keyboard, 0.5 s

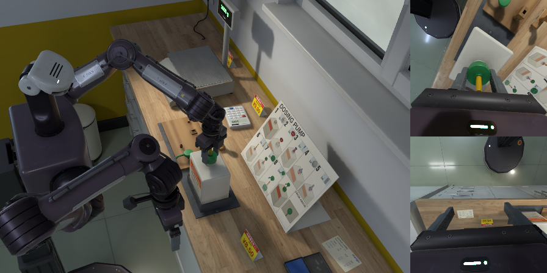R -73 960 636, 0 100 0, -41 0 91, 110. L 51 1123 1048, 0 100 0, 70 0 72, 46. Base. Camera 2248, 2 70 71, 100 -3 0

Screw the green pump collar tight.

L> d1 f1 e58 l1 x5
